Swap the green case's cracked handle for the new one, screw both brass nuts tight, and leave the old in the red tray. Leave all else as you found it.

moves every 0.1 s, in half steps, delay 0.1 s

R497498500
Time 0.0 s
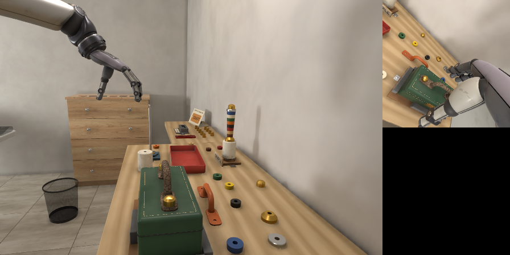C513 R458514400500600500600500498081t513490603i518589604m503590605r489590602e400471332

R498492499
R498478499e500482500
R500462500e500464500
R499448502e500448500
R499448502e502444501
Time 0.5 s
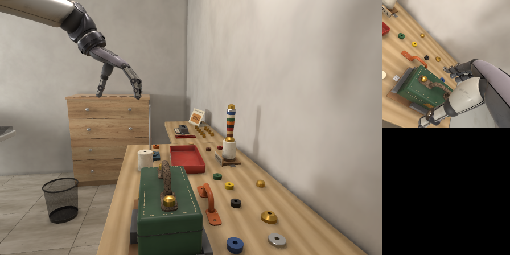C513 R458511400500600500600500498081t513490603i518589604m503590605r489590602e399466332

R497458500e500454500
hold
hold
hold
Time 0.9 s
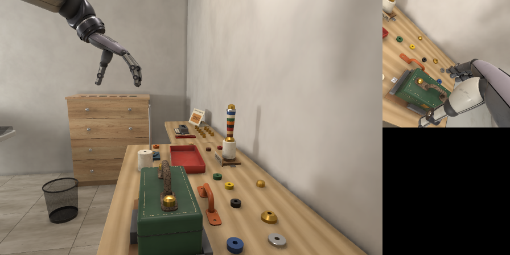C513 R458505400500600500600500498081t513490603i518589604m503590605r489590602e399460332

R500496500
hold
hold
hold
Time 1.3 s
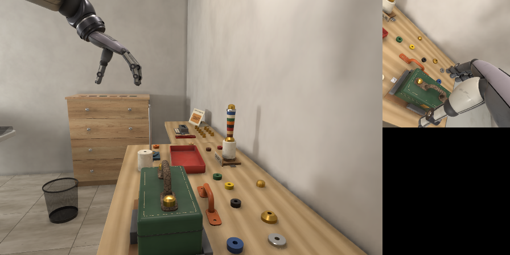C513 R458504400500600500600500498081t513490603i518589604m503590605r489590602e399460332

B502503501
B506511504
B511522508
B516532512
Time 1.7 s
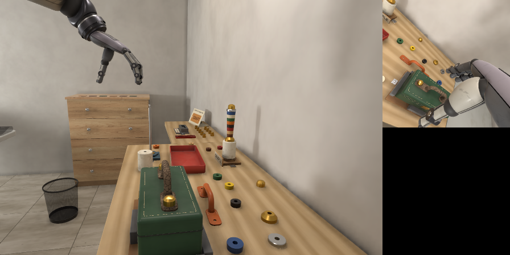C513 R459504405500600501600500499081t513490603i518589604m503590605r489590602e402460337

B521541515
B525549518
B527554520
B529558521
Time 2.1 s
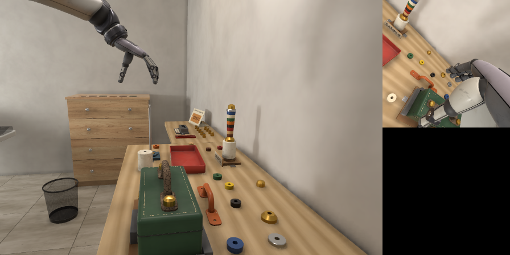C513 R467504432500600500600500504081t513490603i518589604m503590605r489590602e413461361

B530559522
B529559522
B528557521
B527553519
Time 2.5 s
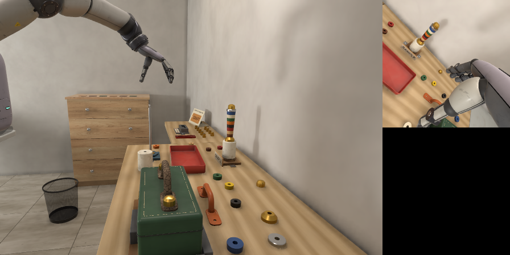C513 R475504467500600500599500511081t513490603i518589604m503590605r489590602e425460392

B524547517
B520540515
B515531511
B510520508
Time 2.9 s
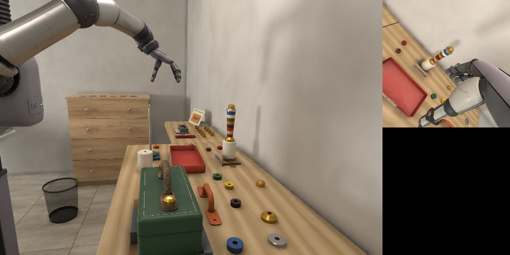C513 R479505491500600500599500515081t513490603i518589604m503590605r489590602e432460413

B505510504
hold
hold
hold
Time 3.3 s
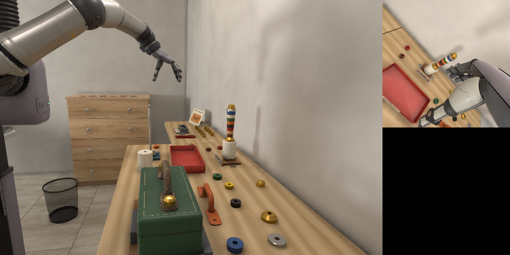C513 R479504494500600500599500516081t513490603i518589604m503590605r489590602e433460417

hold
hold
hold
hold
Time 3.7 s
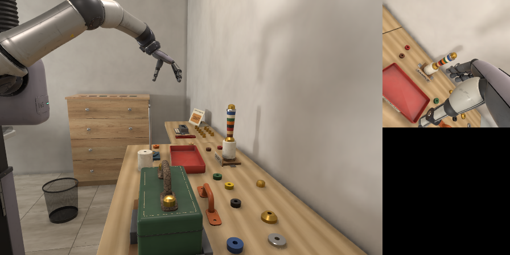C513 R479504494500600500599500516081t513490603i518589604m503590605r489590602e433461417

hold
hold
Ri501500500r500489501
Rm501500500r500467495
Ri502500500m502500500r501449473
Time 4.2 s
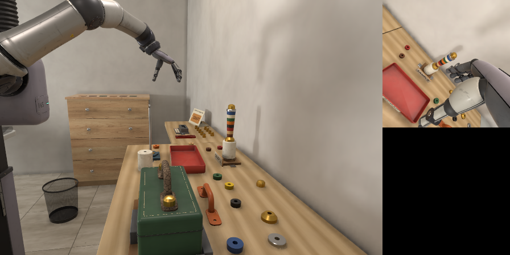C513 R479504494500600500599500516081t513490603i518589604m504590605r489575603e433460417

Rr502458459
Rr502480461
hold
hold
